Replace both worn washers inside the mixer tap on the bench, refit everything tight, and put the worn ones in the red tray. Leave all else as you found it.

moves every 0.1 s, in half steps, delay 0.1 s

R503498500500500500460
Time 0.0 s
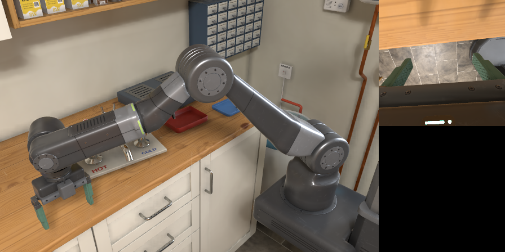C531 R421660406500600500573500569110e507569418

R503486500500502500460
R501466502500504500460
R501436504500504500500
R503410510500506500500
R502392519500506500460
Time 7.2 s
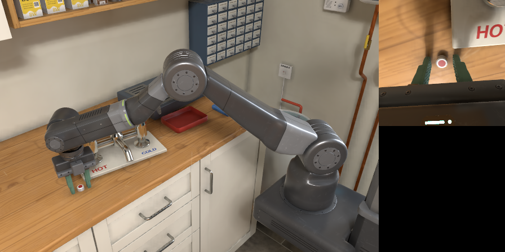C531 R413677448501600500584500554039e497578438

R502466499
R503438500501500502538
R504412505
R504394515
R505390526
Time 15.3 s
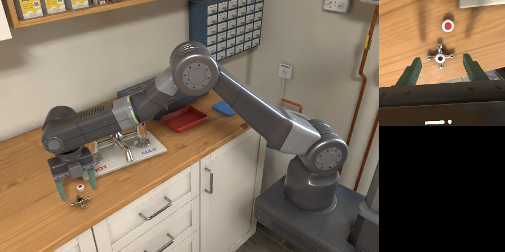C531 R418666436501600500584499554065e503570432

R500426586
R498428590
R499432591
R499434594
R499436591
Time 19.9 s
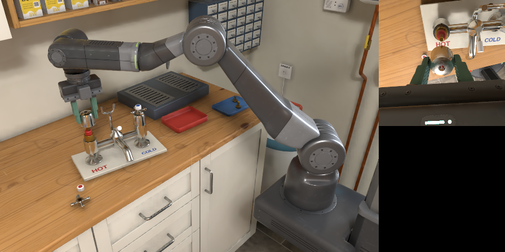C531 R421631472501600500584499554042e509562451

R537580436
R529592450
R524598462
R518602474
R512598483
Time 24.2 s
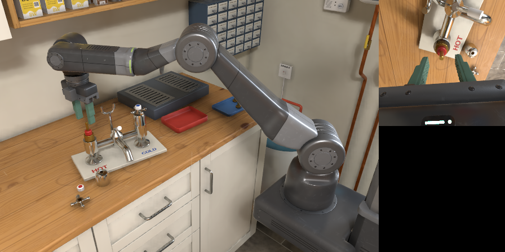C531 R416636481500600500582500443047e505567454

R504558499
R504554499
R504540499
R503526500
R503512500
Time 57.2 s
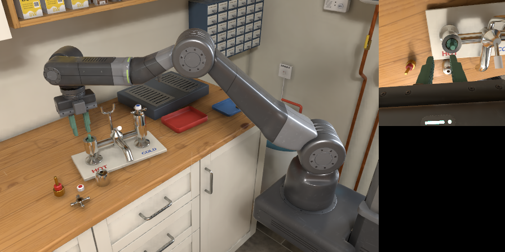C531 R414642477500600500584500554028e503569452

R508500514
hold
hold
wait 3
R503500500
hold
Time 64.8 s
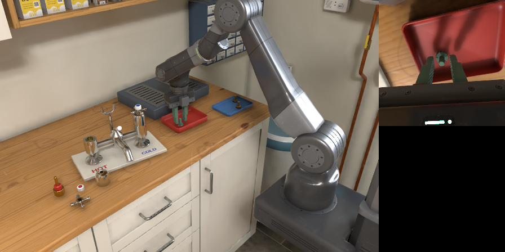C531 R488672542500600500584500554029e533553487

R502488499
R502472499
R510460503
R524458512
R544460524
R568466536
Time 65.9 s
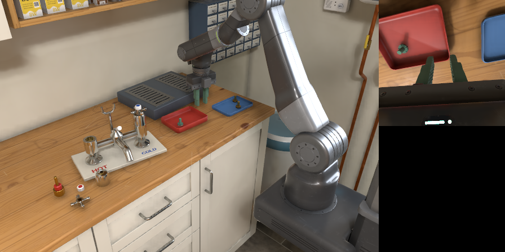C531 R511658555500600500584500554029e548545489

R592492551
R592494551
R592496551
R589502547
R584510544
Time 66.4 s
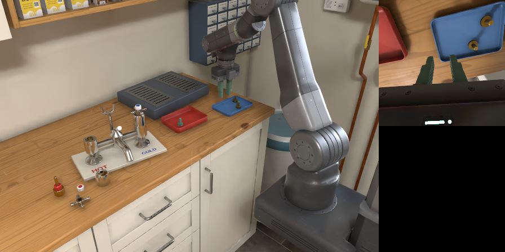C531 R536657568500600500584500554029e559545496

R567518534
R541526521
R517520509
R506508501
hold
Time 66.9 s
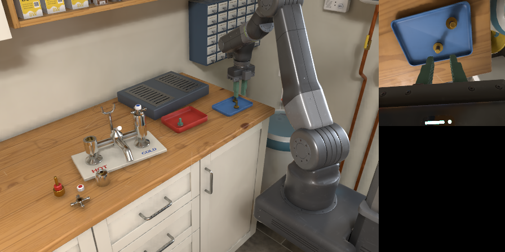C531 R551662576500600500584500554029e564548503

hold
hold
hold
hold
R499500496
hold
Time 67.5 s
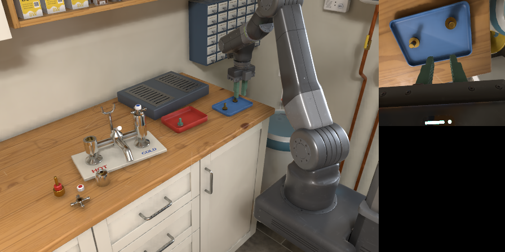C531 R551662576500600500584500554029e564548503

hold
hold
R482502493
R463506491
R442510487
R435514484
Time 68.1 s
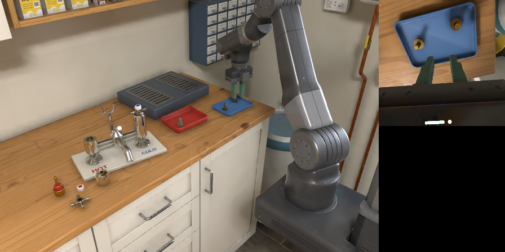C531 R547663575500600500584500554029e562548503

R446524486
R466532491
R485532494
R495524496
R500514497
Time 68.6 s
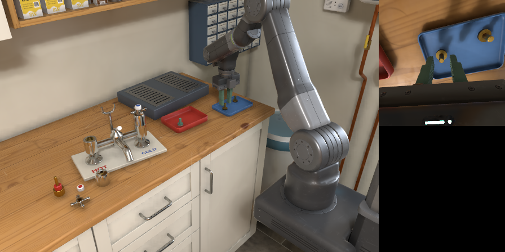C531 R535670573500600500584500554029e555552504

hold
R502498499
R502496499500500500472
hold
hold
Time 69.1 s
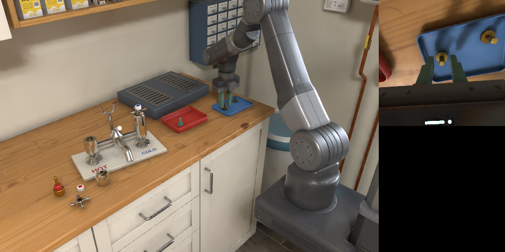C531 R535672573500600500584500554029e554553505

hold
hold
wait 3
R500480497
R499462498
R495446494
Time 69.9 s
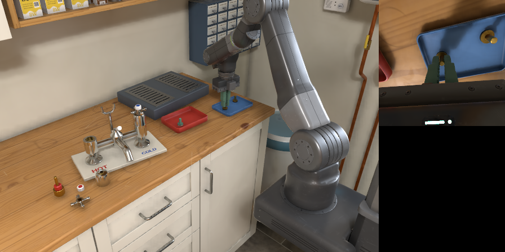C531 R535670573500600500584500554009e555552505

R489442489
R468438472
R445440454
R429444441
R424450437
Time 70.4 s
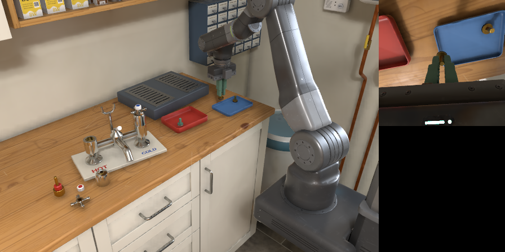C531 R528655568500600500584500554009e555546495

R422456434
R422460434
R420460435
R419462434
R419464434
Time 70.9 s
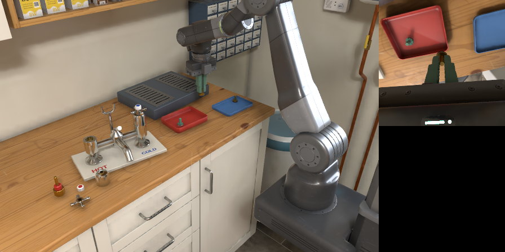C531 R507644551501600500584499554009e551541482

R419466434
R419466434
R419468434
R419468434
R420470432
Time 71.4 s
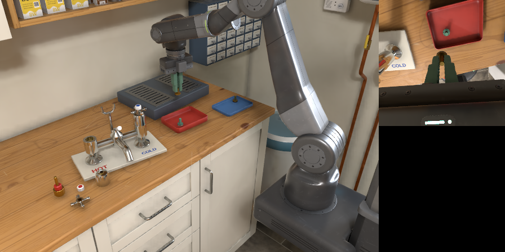C531 R484635534501600500584499554009e545541473

R420470432
R419470434
R419474434
R419478434
R418480432
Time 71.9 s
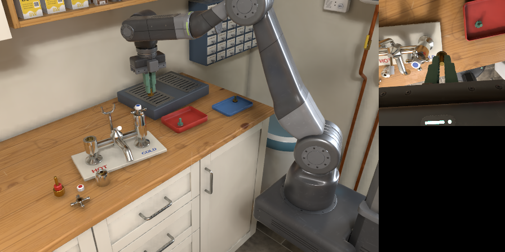C531 R462627516501600500584499554009e536544467

R418482432
R418488432
R418494432
R418504432
R419514434
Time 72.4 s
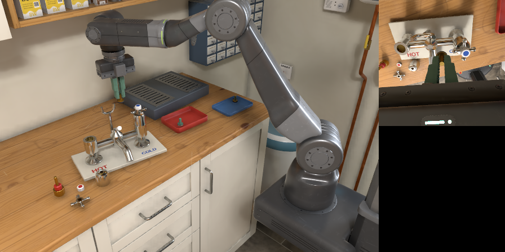C531 R439624498501600500584499554009e522551461

R424530437
R431548442
R446566456
R464576470
R483566485
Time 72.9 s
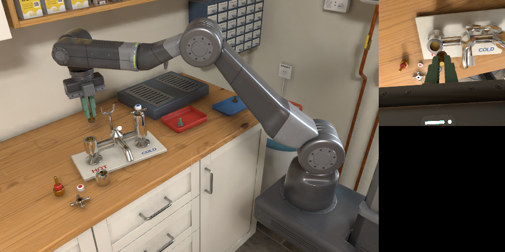C531 R419634483501600500584499554009e506566455

R495546494
R502522499
hold
hold
hold
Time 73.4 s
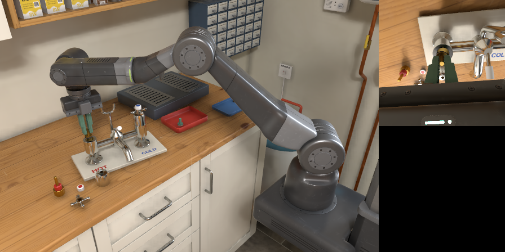C531 R416645481500600500584500554009e503569454

hold
R504498502
R507498502
R507496502
hold
R503498500
hold
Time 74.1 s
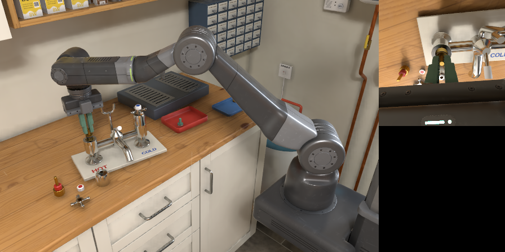C531 R416645481500600500584500554009e504569455

hold
R503504500
R503510500
R503516500
R504516499
R504516499
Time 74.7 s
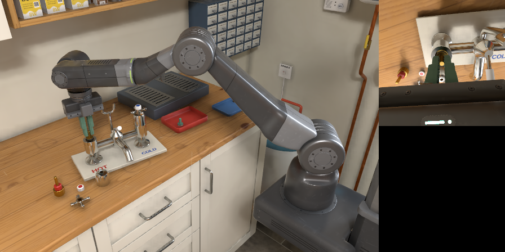C531 R416648481500600500584500554009e503570455

R503514500
R503510500
hold
hold
R503500500500500500520
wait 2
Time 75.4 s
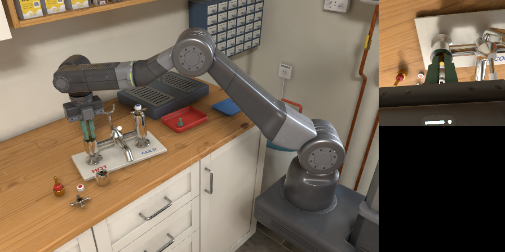C531 R416651481500600500584500554009e503570455

hold
hold
hold
R503488498
R503470498
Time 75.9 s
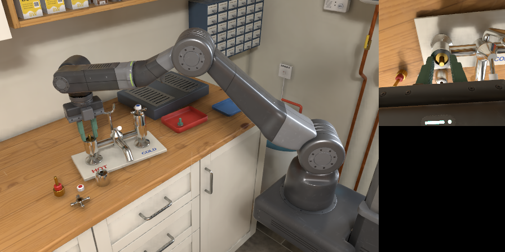C531 R416651481500600500584500554029e502570455

R500456490500500500518
R491456472
R477470444
R465490418
R460508402
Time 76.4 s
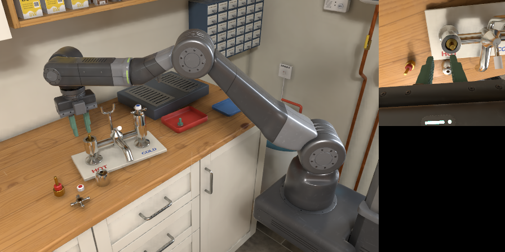C531 R412642473500600500584500554039e502570452

R459520398
R460530402
R463540410
R472546428
R483542455
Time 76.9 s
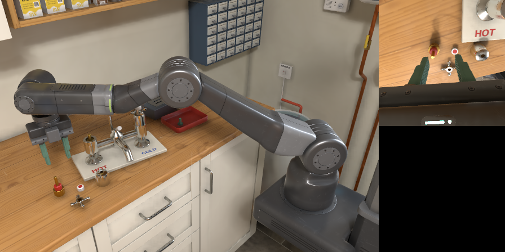C531 R401650447501600500584499554047e494583439

R493530480
R501514494
hold
hold
hold
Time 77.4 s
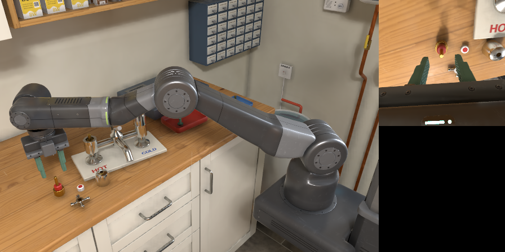C531 R399656443501600500584500554047e491588436

R503514500
R503532500
R503548500
R503556500
R504558499
R504552499
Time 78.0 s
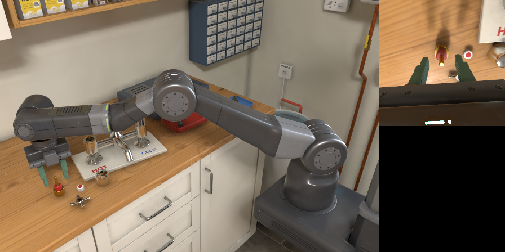C531 R399666443501600500584500554047e490591435

R503538500
R503526500
R503512500
hold
hold
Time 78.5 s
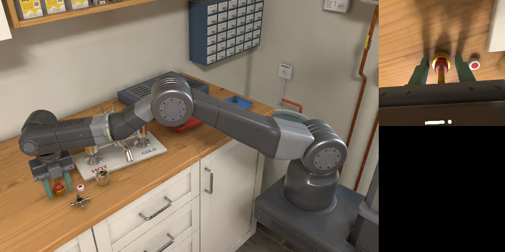C531 R399676443501600500584500554047e489594435

R503496500501500502460
R503496500501500502460
R502498499500500500460
R503498500500500500466
hold
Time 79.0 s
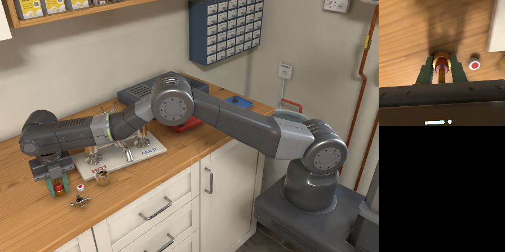C531 R399675443500600500584500554029e489593435

hold
hold
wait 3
R503486500500484500500
R504472502500468500500
R509452511500460500500
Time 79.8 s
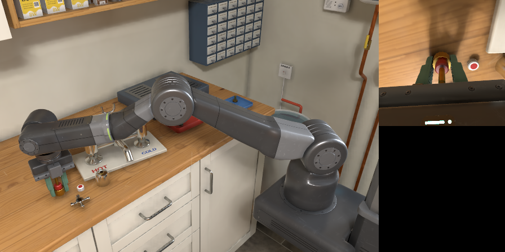C531 R399674443500600500580500560029e489593435

R515440526500460500500
R521434544500462500500
R527438555500462500500
R529442561500460500500
R530444562500460500500
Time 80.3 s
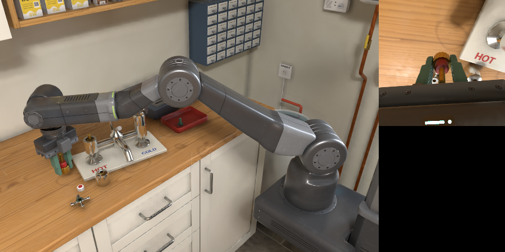C531 R404659453500600500552500585029e493583440

R532446564500462500500
R533448566500462500500
R532452568500460500500
R532456568502460499500
R529466561502462499500
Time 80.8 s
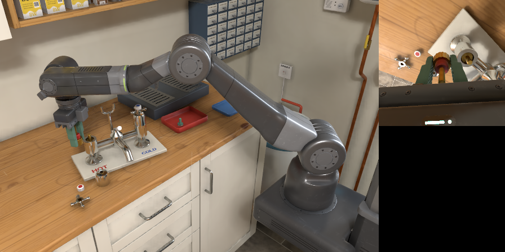C531 R412646471500600500518500598029e500572449

R526476551500462500500
R518490537500460500500
R511502521500464500500
R506506508500478500500
hold
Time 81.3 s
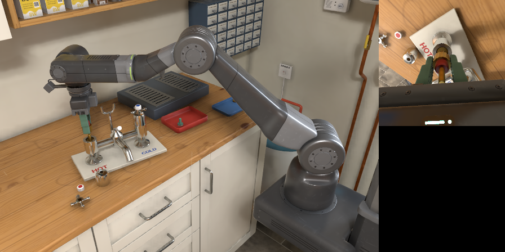C531 R416643481500600500484500599029e504569454

hold
hold
R503502500
R503508500
R504514499
R504516499
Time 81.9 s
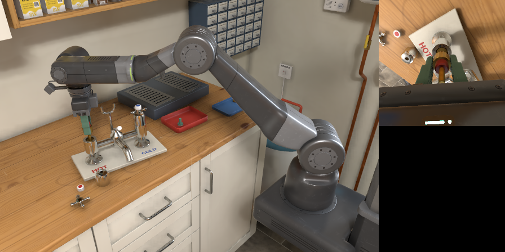C531 R416645481500600500483500599029e504569455

R503516500
R503516500
R503514500
R503512500
R503508500
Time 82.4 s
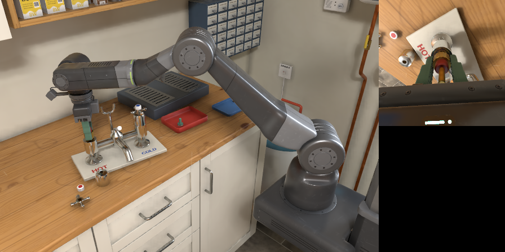C531 R416650481500600500483500599029e503570455

hold
hold
R503502500500524500500
R503502500500550500500
R503502500500576500500
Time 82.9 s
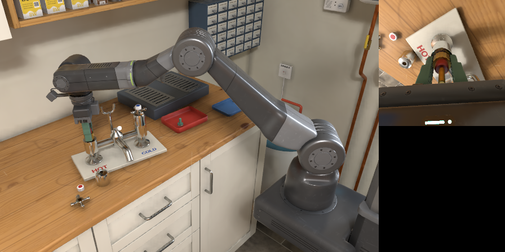C531 R416650481500600500489500599029e503570455

R503502500500596500500
R503502500500604500500
R503502500500604500500
R503502500500606500500
R503502500500606500500
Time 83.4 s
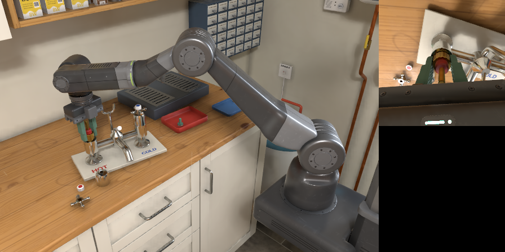C531 R416650481500600500566500575029e503570455

R504502502500606500500
R504502502500606500500
R504500502500606500500
R504500502500604500500
R506500501500604500500
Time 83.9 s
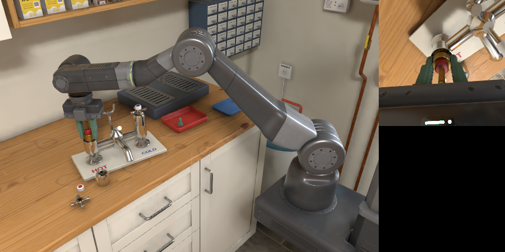C531 R416651481500600500599500487029e503570455

R506500501500606500500
R506500501500606500500
R506500501500602500500
R506500501500588500500
R506500501500566500500
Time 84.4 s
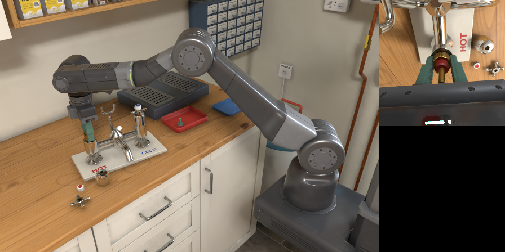C531 R416651481500600500547500412029e503570455

R506500501500538500500
hold
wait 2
R506500501500500500514
hold
hold
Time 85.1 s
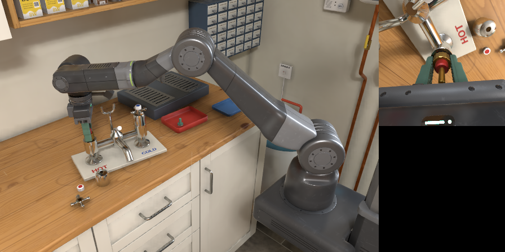C531 R416651481500600500518500402029e503570455

hold
hold
hold
R502498499500492500500
R502496499500476500500
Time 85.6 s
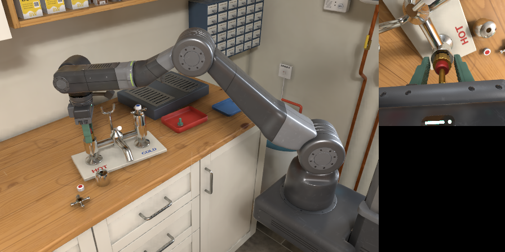C531 R416651481500600500518500402043e503570455

R503496500500450500500
R503496500500420500500
R503496500500402500500
R503498500500396500500
R503498500500394500500
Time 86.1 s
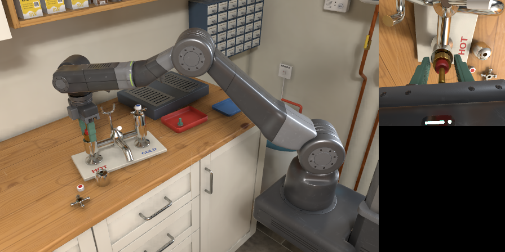C531 R416650481500600500574500432043e502570455

R504498499500394500500
R504498499500394500500
R503498500500394500500
R503498500500394500500
R503498500500394500500
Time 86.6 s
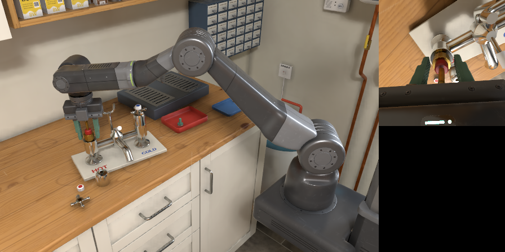C531 R416651481500600501597500524043e503570454

R503496500500394500500
R503496500500394500500
R503498500499392498500
R503498500500392500500
R502500499500394500500
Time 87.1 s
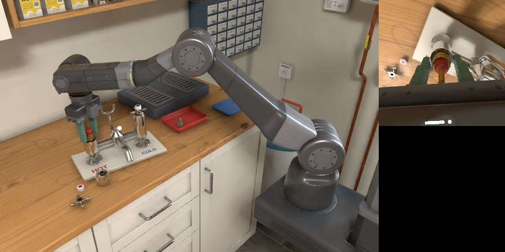C531 R416650481500600500533500594043e503570455

R503498498500394500500
R504498499500394500500
R503496500500394500500
R503498500500394500500
R503498500500394500500
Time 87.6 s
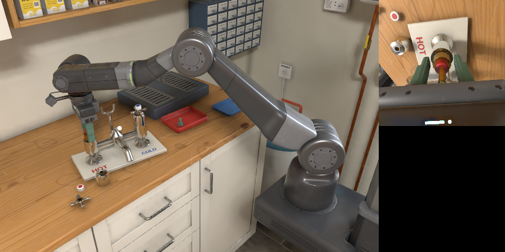C531 R416650481500600500440500580043e502570455

R503498500500394500500
R503498500500394500500
R503498500500394500500
R503498500498394501500
R504498499498394501500
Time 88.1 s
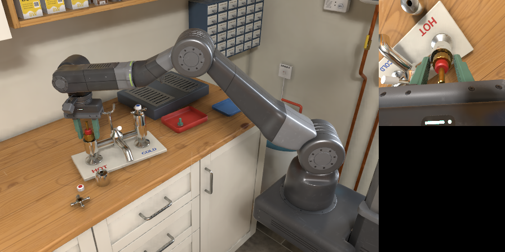C531 R416651481501600500400501494043e502570455

R503498500501394502500
R502496499501404502500
R503498498500422500500
R503498500500448500500
R503498500500476500500
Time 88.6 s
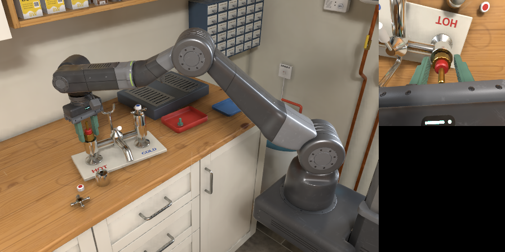C531 R416651481500600500438500421043e502570455

hold
hold
R503498500500502500460
R503498500500502500460
R503498500500500500460
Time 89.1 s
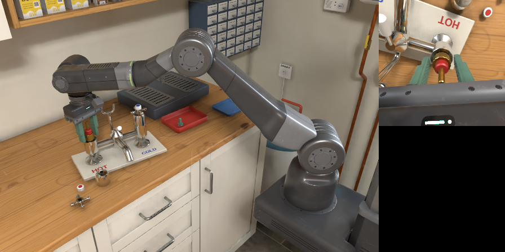C531 R416651481501600500443500418043e502570455

hold
R504498499498500501460
hold
hold
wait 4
R503498500500526500500
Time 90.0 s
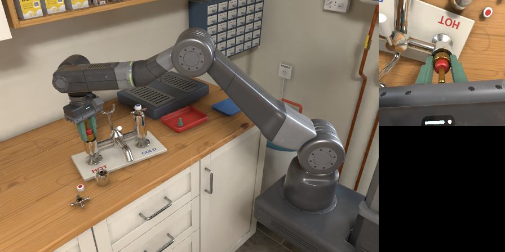C531 R416651481500600500443500418029e502570455

R503498500500556500500
R503498500500584500500
R503498500500602500500
R503498500501610502500
R503498500500612500500
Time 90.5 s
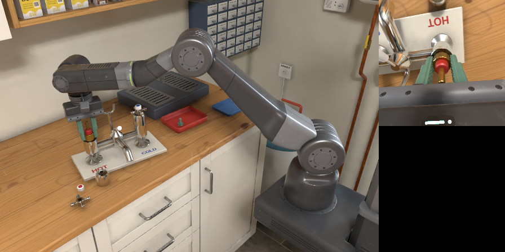C531 R416651481500600500408500462029e502570455

R503498500500614500500
R503496500500614500500
R503496500500612500500
R503496500500612500500
R503496500500612500500
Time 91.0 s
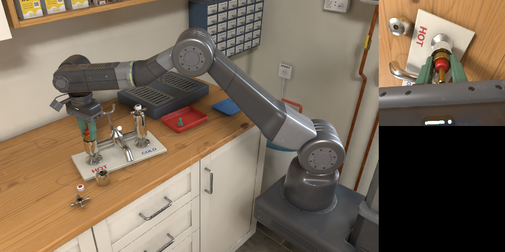C531 R416651481500600500421500561029e503570455

R503496500500614500500
R503496500500614500500
R503496500500612500500
R503496500500612500500
R503496500500614500500
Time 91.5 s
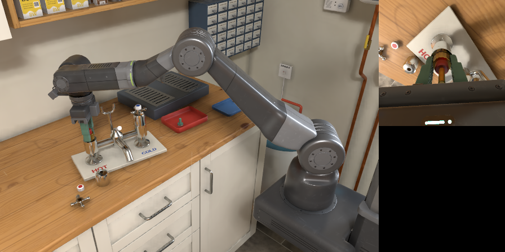C531 R416651481500600500513500599029e503570455

R503496500500614500500
R503496500500612500500
R503496500500612500500
R503496500500612500500
R503496500500612500500
